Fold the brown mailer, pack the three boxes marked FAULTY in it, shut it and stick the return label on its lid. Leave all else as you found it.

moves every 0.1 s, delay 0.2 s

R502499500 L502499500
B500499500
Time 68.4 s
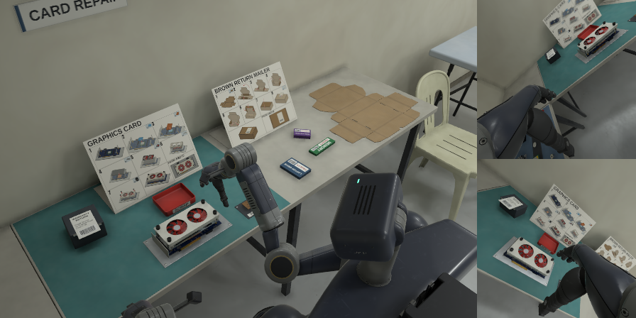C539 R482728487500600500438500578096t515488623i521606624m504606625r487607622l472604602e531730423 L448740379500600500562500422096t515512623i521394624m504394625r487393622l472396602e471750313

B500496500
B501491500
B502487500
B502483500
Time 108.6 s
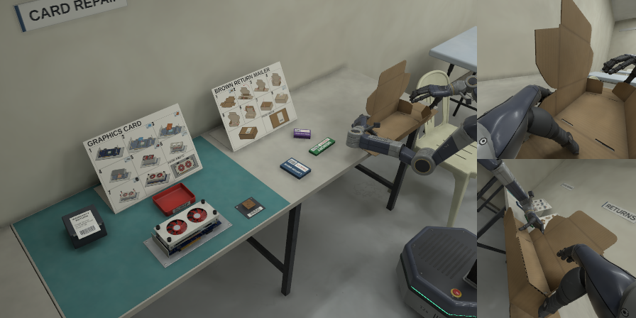C539 R723774691446583515416448487096t515486622i521606624m504606625r487607622l472604602e806780631 L660790663568562539516540410096t525512622i521402626m504394626r487393622l472396602e688769574

R477502475t501503501
R483503475 Lt483503498
R491502485 Li500503501
hold
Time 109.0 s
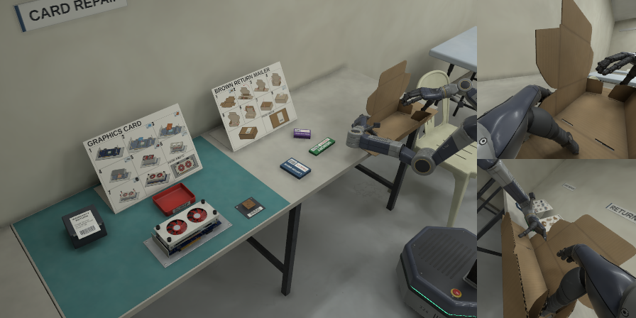C539 R711774682446583515416448486096t514488623i521606624m504606625r487607622l472604602e806780631 L660790663568562539516540410096t525512622i521402626m504394626r487393622l472396602e688769574

Lt483503497i501502500
Rt501500500
Li501501500
Lt483504497
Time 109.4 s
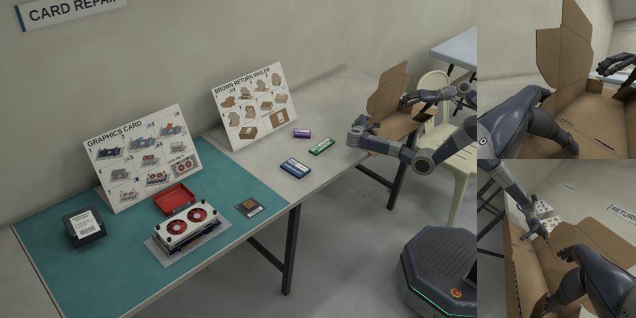C539 R710774680446583516416447486096t515489623i521606624m504606625r487607622l472604602e806780629 L660790663568562539516540410096t524511623i521402626m504394626r487393622l472396602e688768574

R499501500 Lt484504498
Rt502499500
Lt481504497i500503500
Lt480503497i500503501
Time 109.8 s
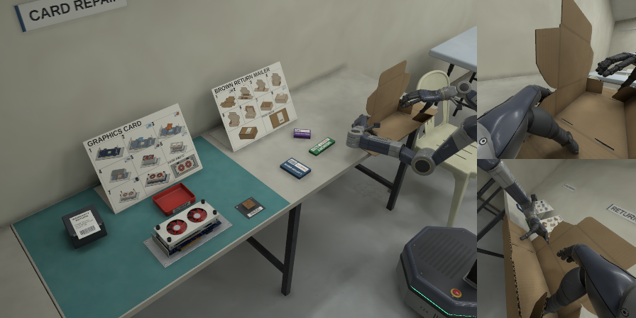C539 R710775680446583516416447486096t515488623i521606624m504606625r487607622l472604602e806780630 L660790663568562539516539410096t525511623i521401626m504394626r487393622l472396602e688769574

hold
Li500503501
Li500504501
hold
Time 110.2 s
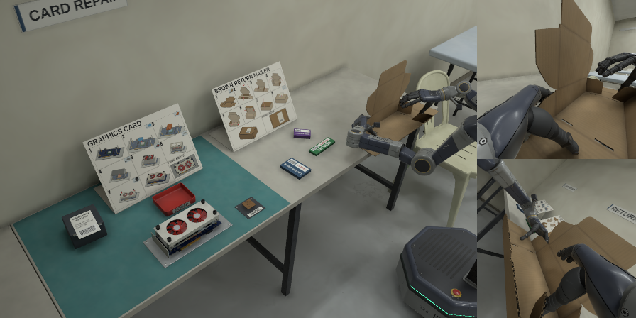C539 R710775680446583516416447486096t516488623i521606624m504606625r487607622l472604602e806780630 L660790663568562539516539409096t524512623i520401626m504394626r487393622l472396602e688769574

Li501503501
R500498501
R502480510e491499514 Li501502500
R508462521500500501500t500500499 Lt482503497
R526471523498502503500 Li501501500
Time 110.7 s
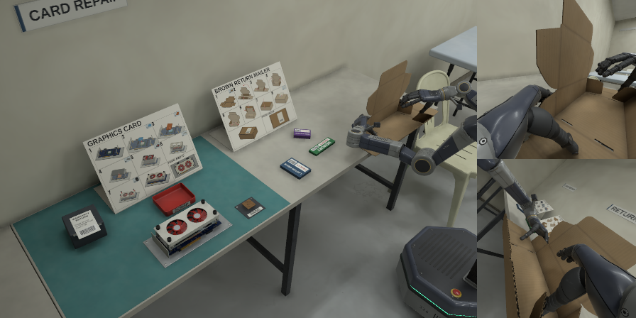C539 R710774680446583516416447486096t516488623i521606624m504606625r487607622l472604602e806780630 L660790663568562539516539409096t523512623i521402626m504394626r487393622l472396602e688769574

R546491521497505505500t499500500 Lt483503497i501503501
R555504517497506506500 Lt482503497
R558508516497506506500 Lt481503497
R558510516497506506500 Lt482503497i500502500
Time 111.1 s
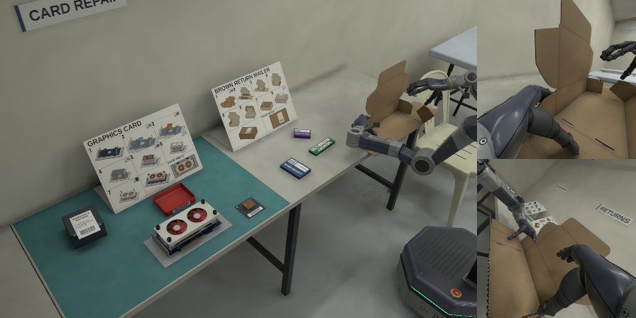C539 R721764690443580516418443491096t516488623i521606624m504606625r487607622l472604602e804780634 L660790663568562539516539409096t525512623i521401626m504394626r487393622l472396602e688769574

R556512516496506506500 Lt486503497
R551522512496508508500 Lt487503497i500501500
R545535506497510510500 Lt488504497
R537546500498512512500
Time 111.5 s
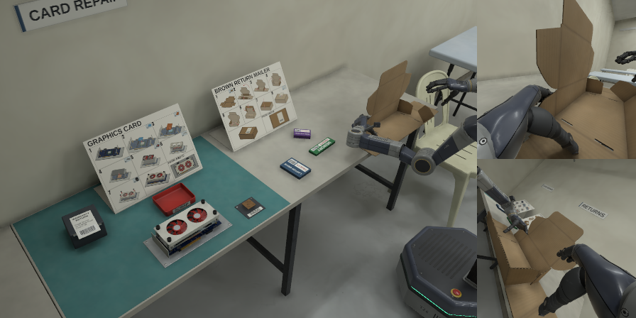C539 R749768698435574518425434503096t515488623i521606624m504606625r487607622l472604602e806780621 L660790663568562539516539409096t524512622i521402626m504394626r487393622l472396602e688768574

R529553497499513513500 Li501503501
R524557496499512513500
R521558496499511511500 Li501504501
R513559497499507506500
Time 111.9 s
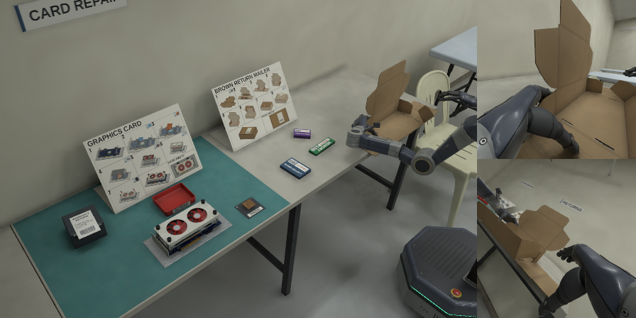C539 R764789699426561529441421517096t515488623i521606624m504606625r487607622l472604602e804778608 L660790663568562539516539409096t525512622i521401626m504394626r487393622l472396602e688768575

R503556498499503502500 Lt487503498
R494535505 Li500504501
R487512512
R484502515
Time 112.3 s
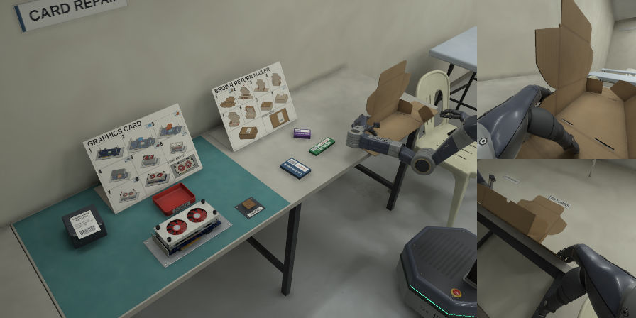C539 R768811698423554535451416522096t515488623i521606624m504606625r487607622l472604602e803779610 L660790663568562539516539409096t525512622i521402626m504394626r487393622l472396602e688768575

R485498514
R491486509500499499500
R498472504500496499500
R500465505499489497500m499501500
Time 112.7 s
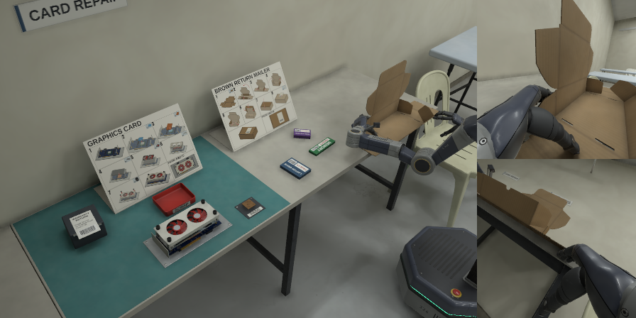C539 R762813704424555534450416523096t515488623i521606624m504606625r488604622l472604602e805780615 L660790663568562539516540409096t526512622i521402626m504394626r487393622l472396602e688768575

R501464508499483495500r498506499
R500465505498482494500
R497465501498484493500r500501500
R493466495499488491500r500499500
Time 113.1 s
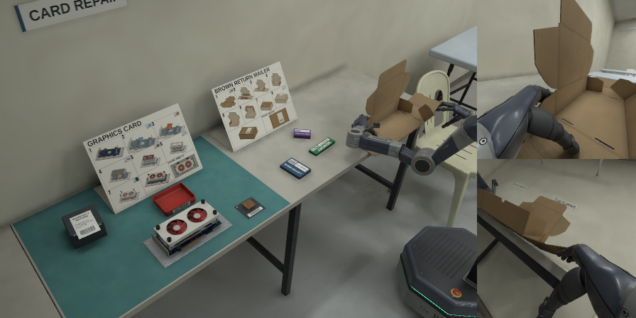C539 R762799706422559520443419513096t515488623i521606624m504606626r487607622l472604602e805780624 L660790663568562539516540410096t526512622i521402626m504394626r487393622l472396602e688768574

R490467492499491491500
R488467490499492491500 Li501502500
R487469490499494491500
R484477485499502492500
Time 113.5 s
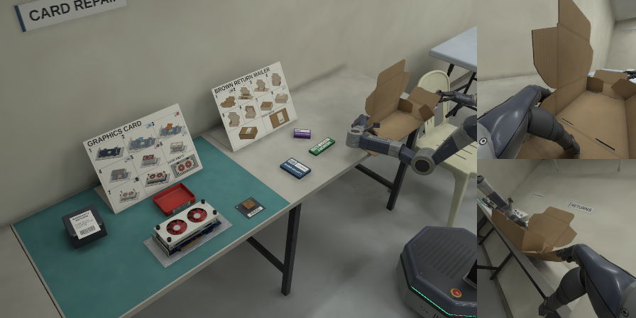C539 R759784704428570505431428504096t515488623i521604625m503606625r487607622l472604602e805780631 L660790663568562539516540410096t526513622i520402626m504394626r487393622l472396602e688768574

R481486480499510495500i500503499
R479491476499514496500 Li501503501
R479491476500515496500i501502499 Li501504501
R478491477500516496500
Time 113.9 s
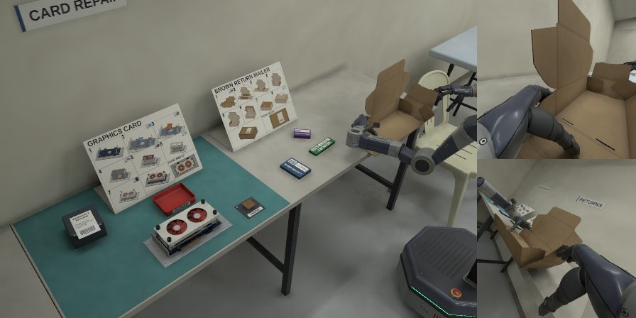C539 R753776698436577506424436508096t515488623i521605624m503607625r487607622l472604602e805780625 L660790663568562539516539409096t526513622i521402626m504394626r487393622l472396602e688768574

R478493478500516495500
R476498480501516495500i501504499e511490463 Li501505501
R474502483502517496500i501506498e512489468
R475503485502517496500e511490476
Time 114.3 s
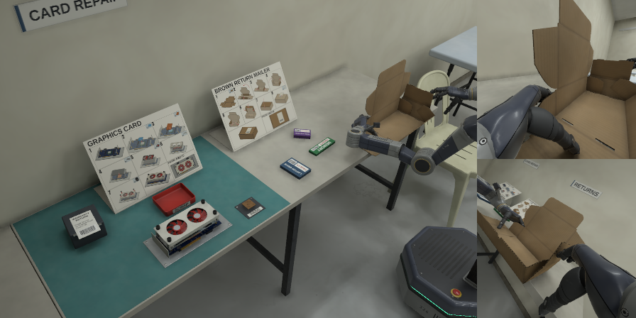C539 R743773688445581520424442528096t515488623i521603625m504607625r487607622l472604602e809778606 L660790663568562539516539409096t526512622i521402626m504394626r487393622l472396602e688768575

R477503486502515496500e507492483 Li500505501
R478502491503511496500i502502499e499497493
R480502499502506495500 L504507499504502501500
R482504506500502493500i503501500 L505506499505504502500
